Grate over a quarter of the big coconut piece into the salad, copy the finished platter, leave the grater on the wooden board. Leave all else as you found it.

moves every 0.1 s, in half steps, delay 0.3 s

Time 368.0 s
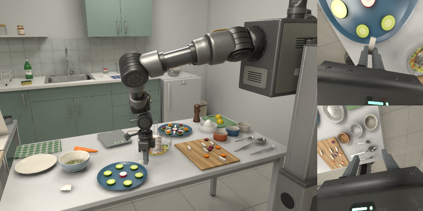C517 R650576626500600500593500537060e706484617 L485650507500600500507500600012e481532468

L402516478500466500500
L411516476500468500500
L426514481500472500500
L457508489500482503500
hold
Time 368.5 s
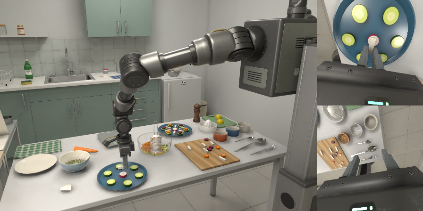C517 R650576626500600500593500537060e706484617 L463652502500600500477500597012e481533470

L499500498
L502500499
hold
hold
hold
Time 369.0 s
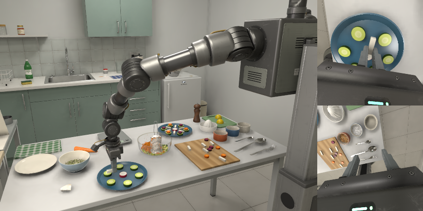C517 R650576626500600500593500537060e706484617 L450655499500600500461500592012e482537473

hold
hold
hold
L500518500
L500538500
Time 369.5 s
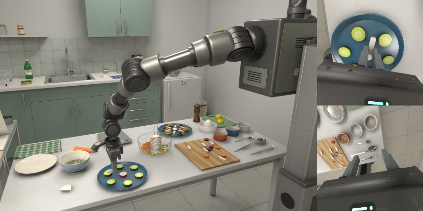C517 R650576626500600500593500537060e706484617 L450655499500600500461500592012e482537473

L501544502
L500534500500500500507
L500520500
hold
hold
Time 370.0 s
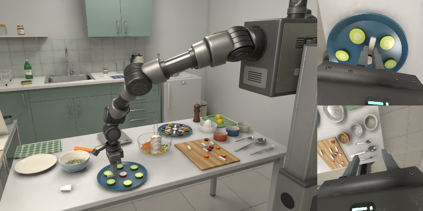C517 R650576626500600500593500537060e706484617 L450661499500600500461500592012e484543476

hold
hold
hold
hold
hold
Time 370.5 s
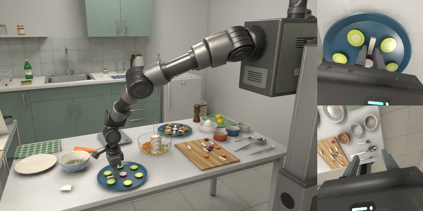C517 R650576626500600500593500537060e706484617 L450664499500600500461500592019e485545478

hold
L505466503500502500500
L515434511500508500500
L535418523500518500500
L554420536499528498500
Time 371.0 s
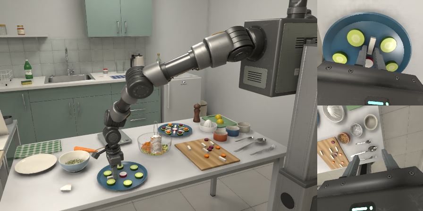C517 R650576626500600500593500537060e706484617 L450664499500600500461500592019e485545478

L564426545499532498500
L571434550500534500500e491458492
L574448553500530500500
L574460553499528498500
L566474547499530498500
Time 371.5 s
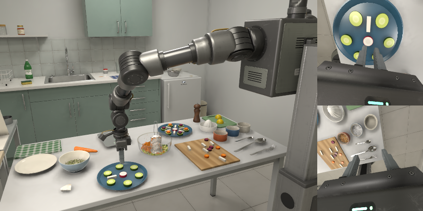C517 R650575625500600500593500537060e706484617 L461644506500600500479500598019e480529469

L555482537500534497500
L551486535502536499500
L552490537500536500503
L556492539500536500500
L558492540500536500500
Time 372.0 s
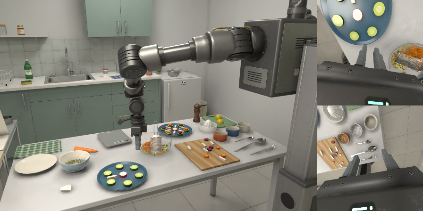C517 R650576626500600500593500537060e706484617 L478634518500600500508500600019e479525472

L560492543500536500500
L562494545499536498500
L564496545499536498500e508504564
L564498545500536500500
L564502545500538500500
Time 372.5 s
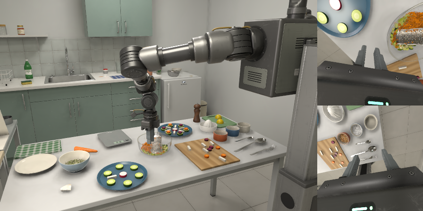C517 R650576626500600500593500537060e706484617 L493632529499600500541500591022e480527481

L562506542500536500500
L561508540500536500500
L561510540500536500503
L558514540500536500500
L556518539500536500500
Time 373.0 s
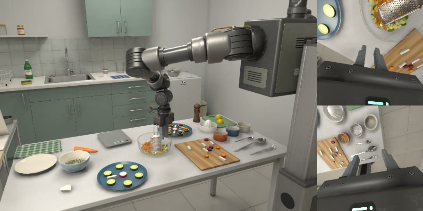C517 R650576626500600500593500537060e706484617 L511632541500600500569500572022e483529498

L564526545502536499500
L574536553502534499500e549530579
L577546553500534500500e557532583
L575552552500534500500
L564554545500532500500
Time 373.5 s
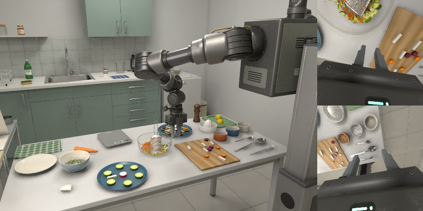C517 R650576626500600500593500537060e706484617 L527637552500600500590500545025e490535515

L551550535500526500500
L528528518500514500500
hold
hold
L497500500502500499500
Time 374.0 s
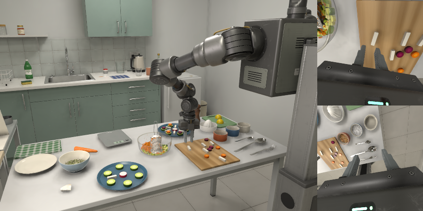C517 R650576626500600500593500537060e706484617 L544649564500600499598500518025e506545534

hold
L500500500
hold
hold
hold
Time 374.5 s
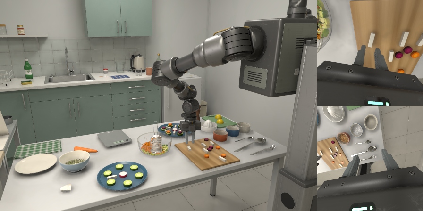C517 R650576626500600500593500537060e706484617 L546651565500600500599500514025e507546534

L500522500
L498546501500502500496
L500552500
L500542500
L500526500501500502496
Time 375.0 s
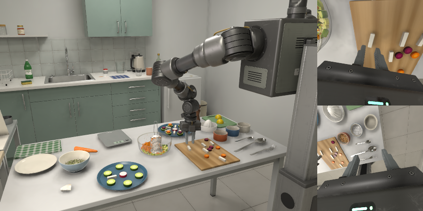C517 R650576626500600500593500537060e706484617 L546653566500600500599500514025e508547534

hold
L502500499500500500496
hold
L500500500500498500497
hold
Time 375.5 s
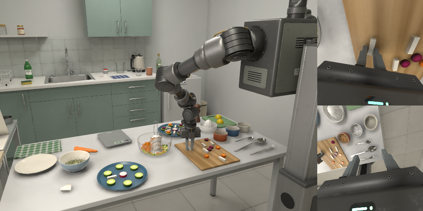C517 R650576626500600500593500537060e706484617 L546662566500600500599500513017e511553534

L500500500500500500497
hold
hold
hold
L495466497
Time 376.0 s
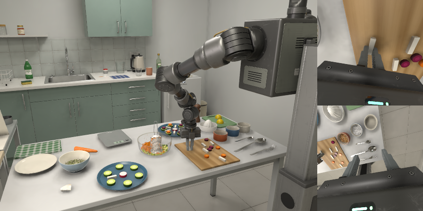C517 R650576626500600500593500537060e706484617 L546662566500600500599500514012e511553534

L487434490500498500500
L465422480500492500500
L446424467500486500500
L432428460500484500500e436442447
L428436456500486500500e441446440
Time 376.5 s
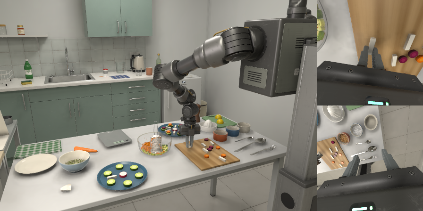C517 R650576626500600500593500537060e706484617 L545655565500600500599500515012e508548533

L423448453499486498500e445452432
L418462449499486498500e451462424
L412474446498480501500e456470417
L412482446500474500500e464476418
L409488446500474500500e470478418
